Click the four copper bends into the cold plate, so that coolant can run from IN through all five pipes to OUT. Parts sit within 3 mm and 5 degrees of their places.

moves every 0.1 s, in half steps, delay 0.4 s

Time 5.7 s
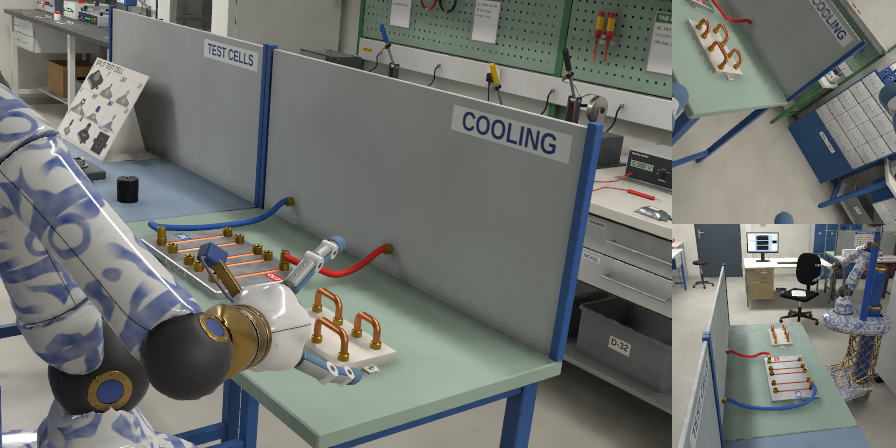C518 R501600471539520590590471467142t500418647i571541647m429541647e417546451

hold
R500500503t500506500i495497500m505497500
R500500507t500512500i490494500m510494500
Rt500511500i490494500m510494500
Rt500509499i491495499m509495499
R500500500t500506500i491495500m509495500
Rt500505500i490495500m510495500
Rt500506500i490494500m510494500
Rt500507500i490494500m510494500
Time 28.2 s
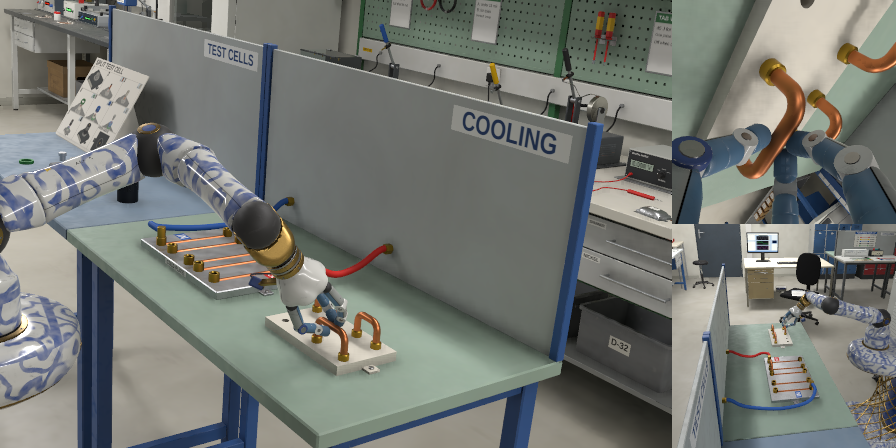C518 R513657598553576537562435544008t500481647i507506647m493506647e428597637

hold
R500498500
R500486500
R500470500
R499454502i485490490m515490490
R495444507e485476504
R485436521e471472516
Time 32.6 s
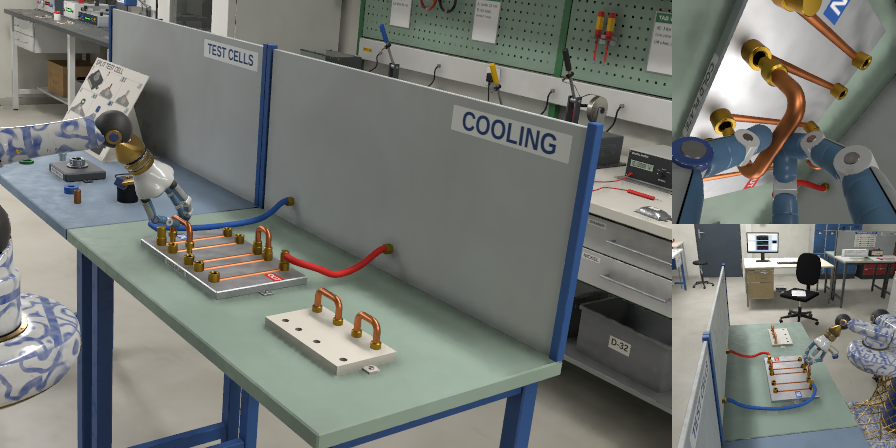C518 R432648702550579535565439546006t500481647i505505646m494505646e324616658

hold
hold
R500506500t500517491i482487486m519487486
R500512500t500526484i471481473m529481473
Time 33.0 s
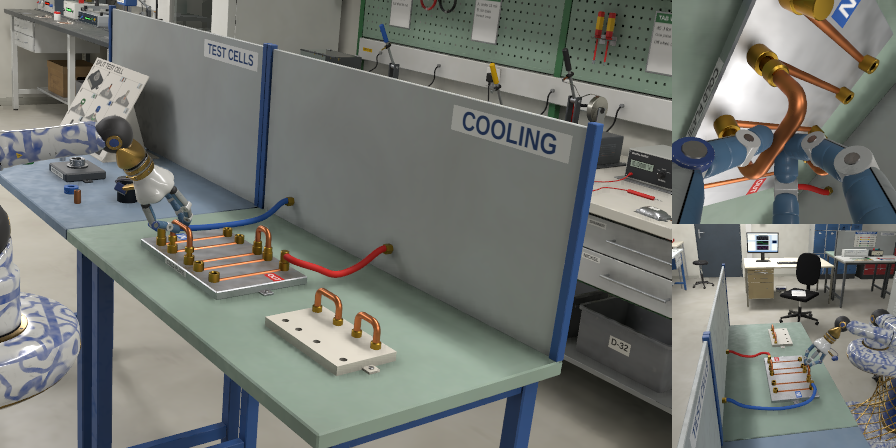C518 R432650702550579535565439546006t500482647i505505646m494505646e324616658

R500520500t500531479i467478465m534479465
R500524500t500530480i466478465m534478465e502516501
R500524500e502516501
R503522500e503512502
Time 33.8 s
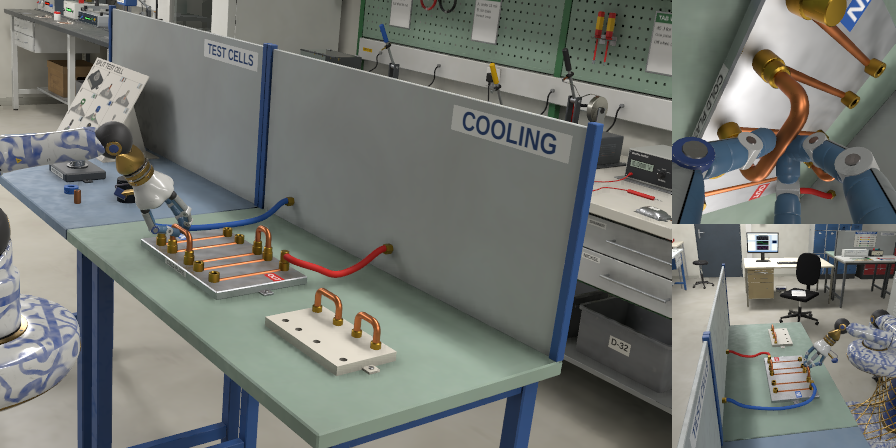C518 R432653702550579535565439546005t500485645i504507646m495507646e324619658

R500496500
hold
hold
Rt500526484i470480470m530480470
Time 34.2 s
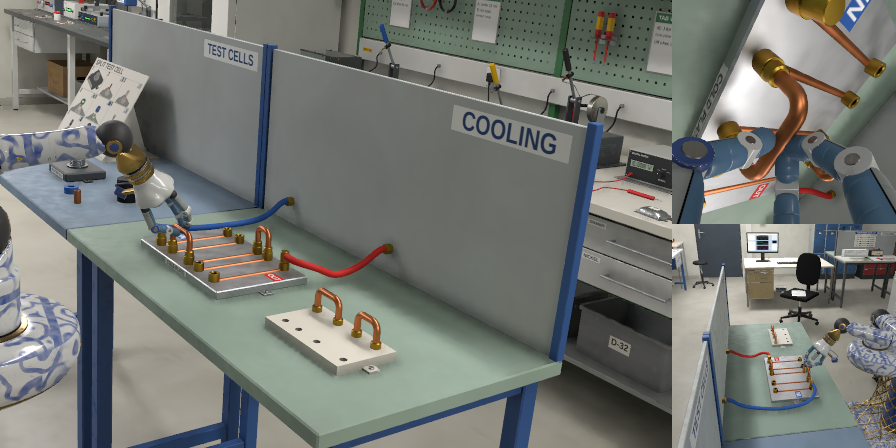C518 R432653702550580535565440546004t500484645i505506646m495505646e324618658

R502500501t500513493i486490487m514490487
Rt500497500i508502499m492503499
Rt500491501i517507501m483508501
R500502500t500491501i516507502
Rt500492501i513506502
Rt500498501i505503501
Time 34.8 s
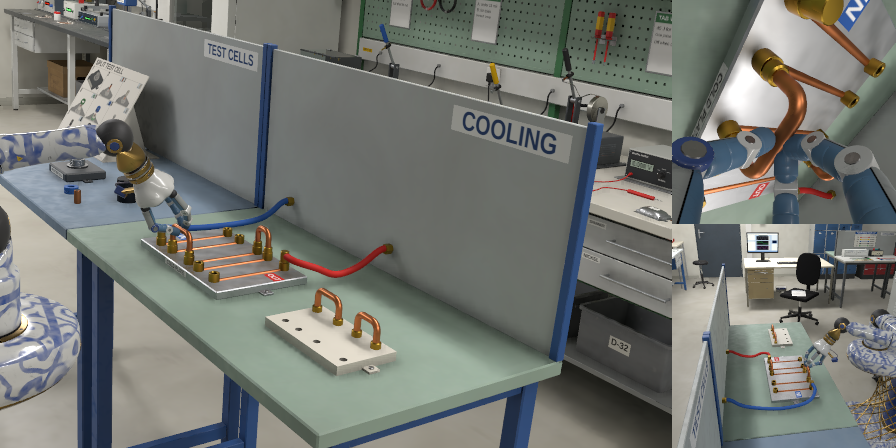C518 R432652702549580535565440546006t500483645i506505644m494505644e324618658

R501500498
R500498497
R490484493t500501500
R482468484
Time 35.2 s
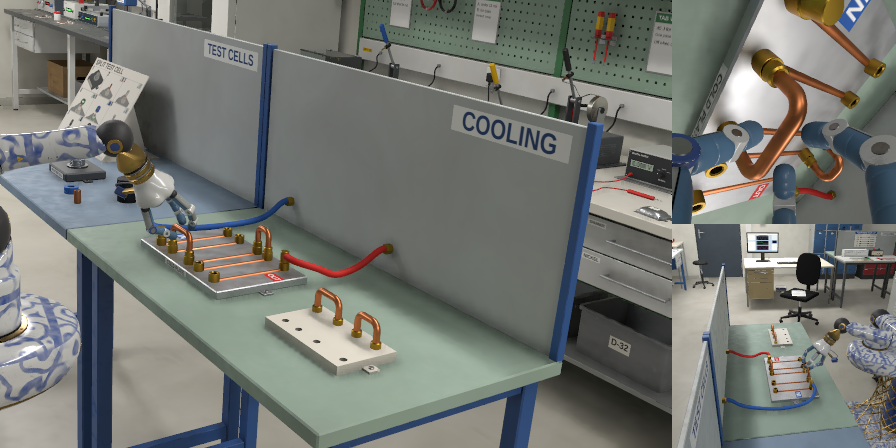C518 R432653702549580535565440546035t500473647i522512646m479513646e324618658

R475450473
R481442462e477474484
R508450444e498474496
R543466430501500498500e523466509
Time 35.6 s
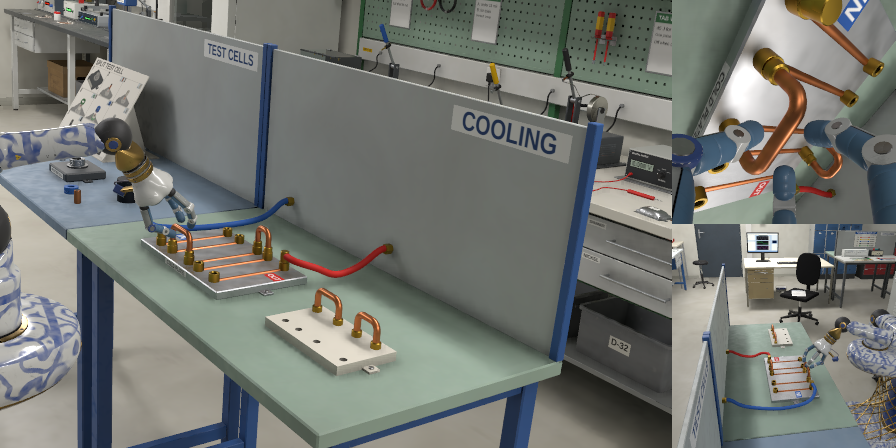C518 R431650701549580535565440546035t500475647i522513647m478513646e323616657

R570484422e545468522
R580496422
R584502423
R586502424500500497500e582472529
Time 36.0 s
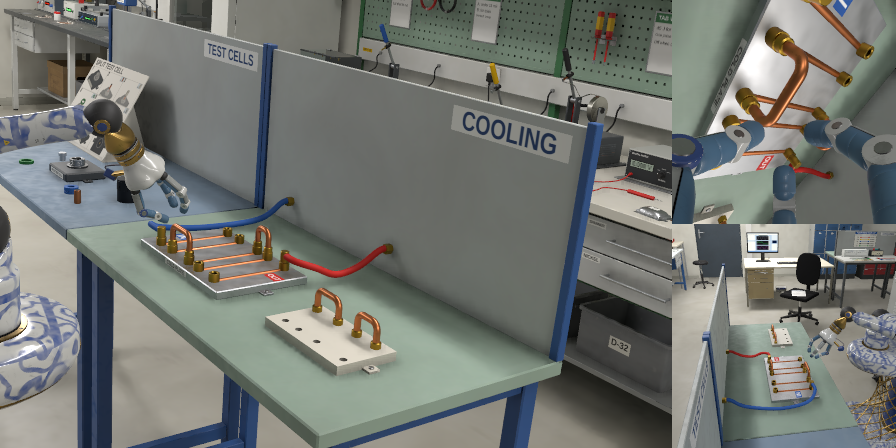C518 R432640689550579536565439546035t500475647i522513647m478513646e322609656

R587502422e591476528
R586502424e597474522
R586502421501502498500e603470514
R586502421e607474508
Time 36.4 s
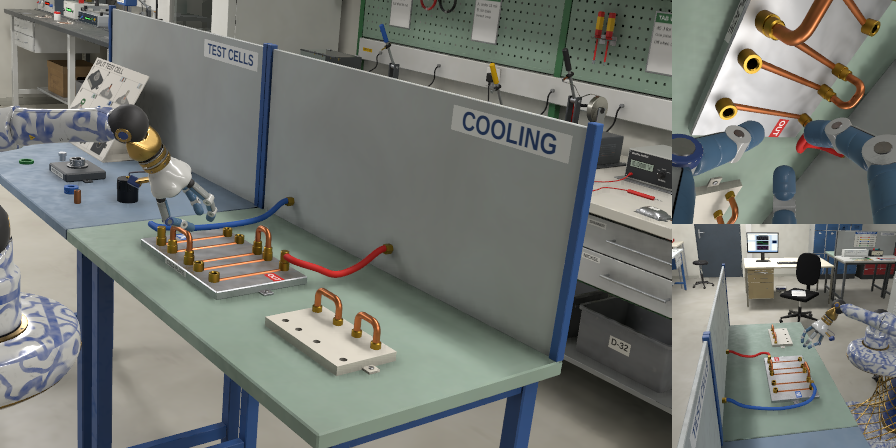C518 R449639673550579536564438546035t500475647i522513647m478513646e338602662

R583502424501500498500e609478501
R586502424e612478494
R586502424501502498500e612484487
R584502423502502497500e611488478
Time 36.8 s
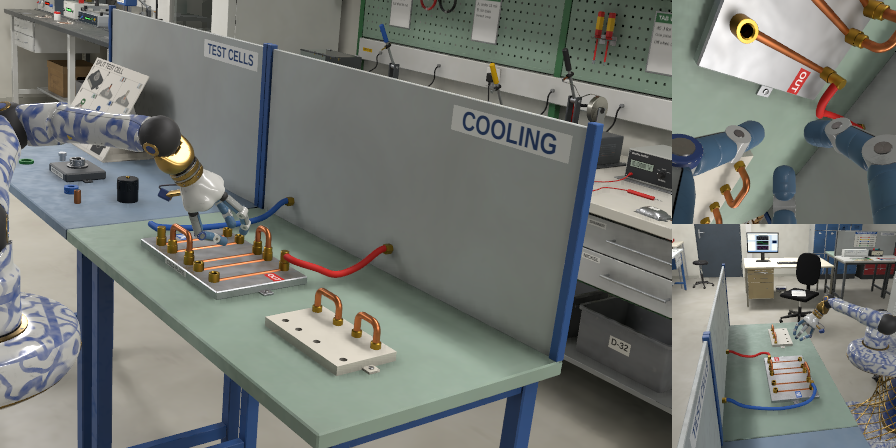C518 R467640657551578536564437545035t500475647i522513647m478513646e360596665

R582504426e608492471
R581506430e602496467
R576516448500500497500e585506470
R566528469e567514474
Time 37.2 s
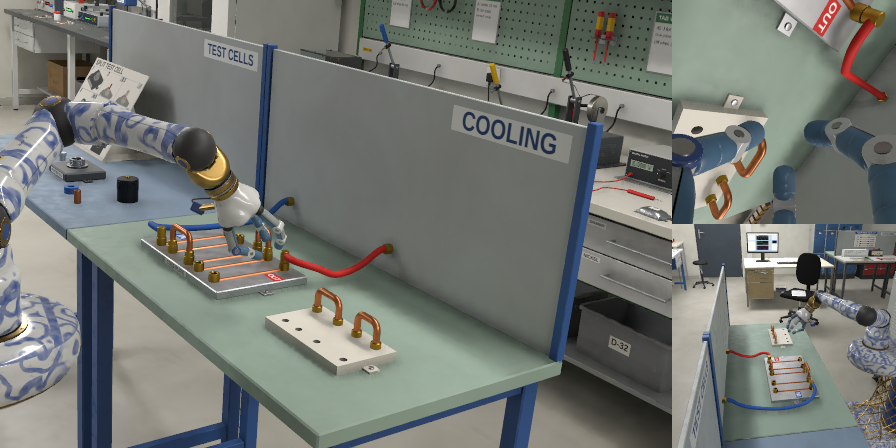C518 R485641641552577537563436544035t500475647i522513647m478513646e384592662

R549530490e545520485
R530526502e522520496
R513516506
hold
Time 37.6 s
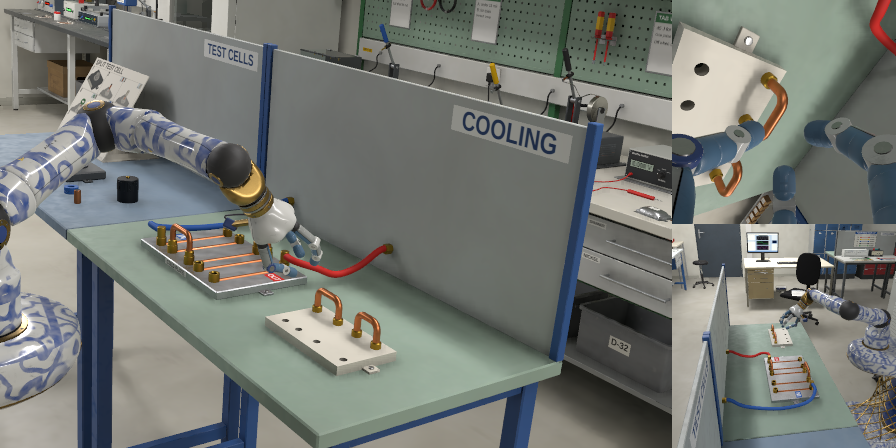C518 R501644630552577538562436545035t500475647i522513647m478513646e403593655

hold
hold
R510514507
R519526511
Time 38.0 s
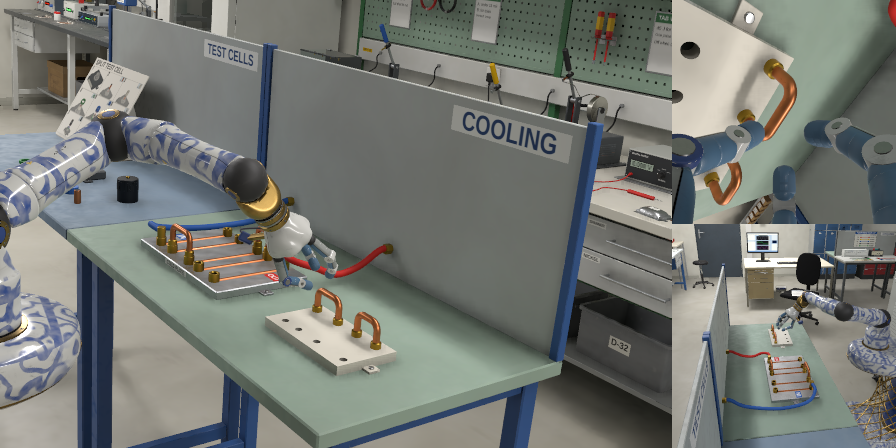C518 R505647630553576537562435544035t500475647i522513647m478513646e406596655

R522532513
R521530512503502500500t500503500i497499500m502499500
R520528514t500506500i496497500m504498500
R516524512i496497500
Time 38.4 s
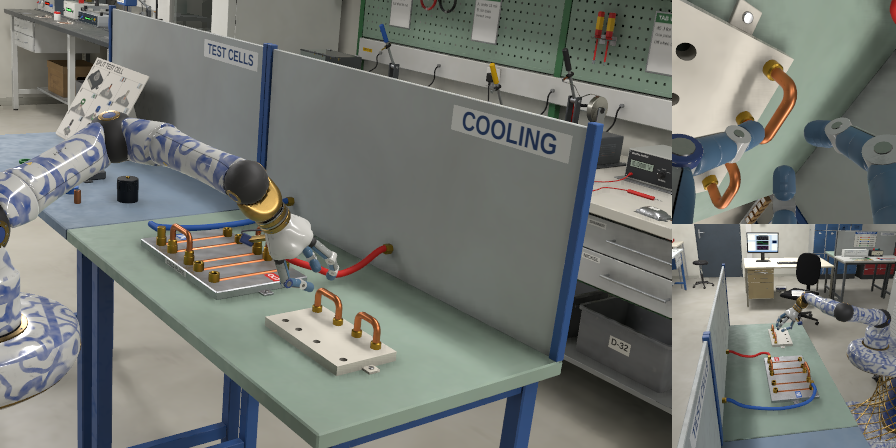C518 R507650631553576537562436545035t500475647i522513647m478513646e407597655

R510514507t500506500i495497500m504498500
R505506503t500506500i495498500m504498500e503514502
R502502501t500506500i495498500m504497500e500510503
Rt500501500i495497500m504497500
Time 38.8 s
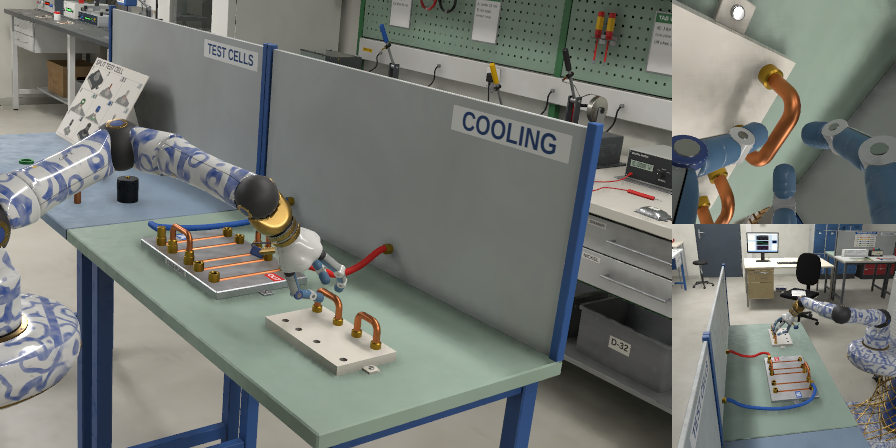C518 R511656634553576538562435543027t500480647i519511647m481511646e410600654

Ri495496499m504497500
Ri494495499m505496500
Ri494495499m505496499
Rt500501499m505496499
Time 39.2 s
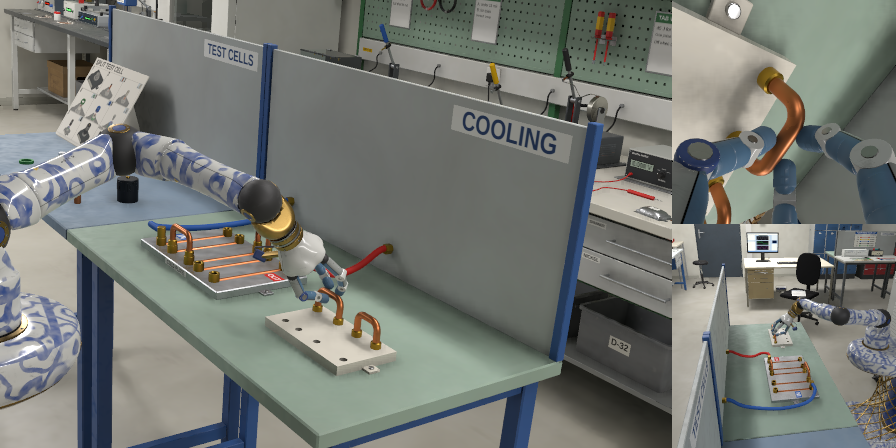C518 R512657634553576538562435543018t500484647i515510648m484510647e410602655

Ri494495499m506496499
Ri494495499
Ri494495499m505496499
Rm506495499
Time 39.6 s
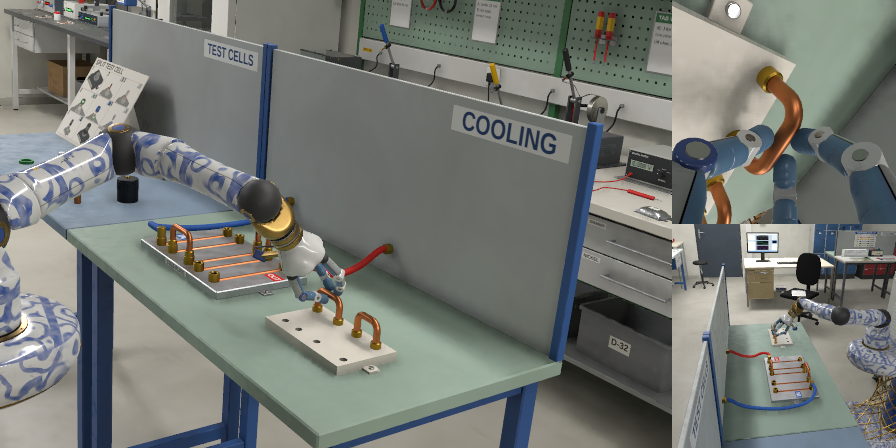C518 R512657634553576538562435543014t500482648i510508648m488508647e410602655

Rt500505498i495494496m504496497
Rt500510496i489491492m510492493
Rt500515493i483488487m515489488
Rt500515493i482487487m516489488
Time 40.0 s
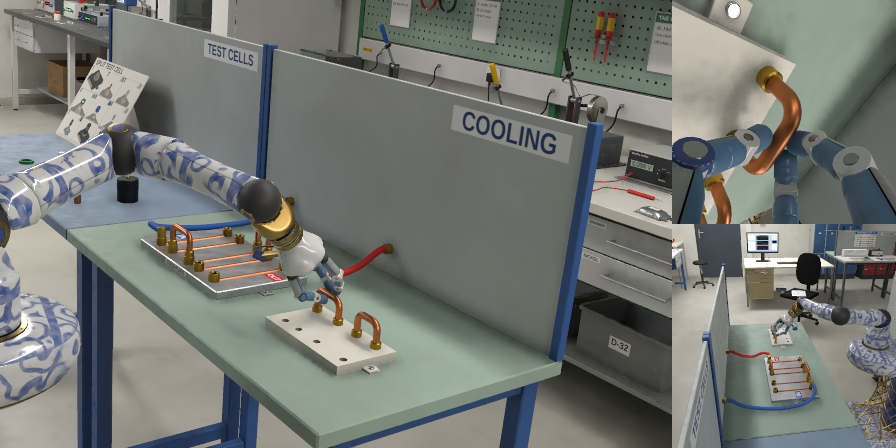C518 R512657634553576538562435543009t500481647i507506649m492506648e410602655

R500498500
R500486500
R500468500
R497452500
R491442506i484488488
R474434519e467472508
R455430532e446470518
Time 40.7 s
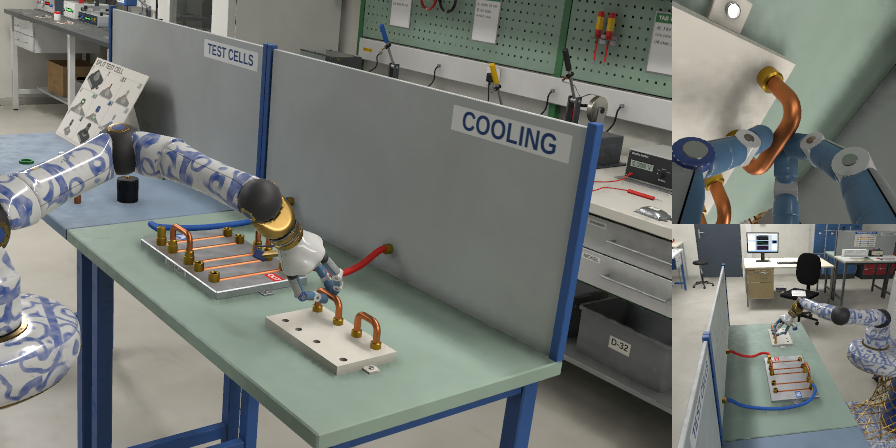C518 R512655634553576538562435543006t500482647i505505647m494505646e409600654

R433442546e424476527
R418462557e405484533
R408482564e392496534
R405494568e389504529
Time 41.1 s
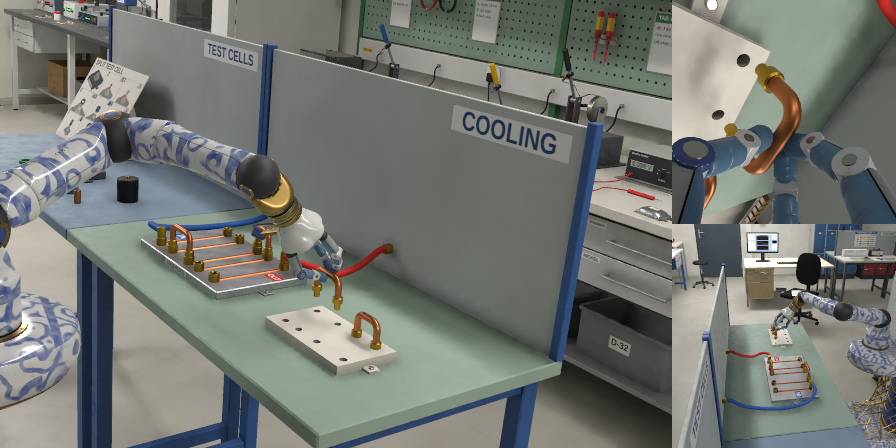C518 R508643637553576538562435543006t500482647i505505647m494505646e403594656

R404500567e388510523
R404500567500498500500e385514517
R404500567e385520509
R404504567
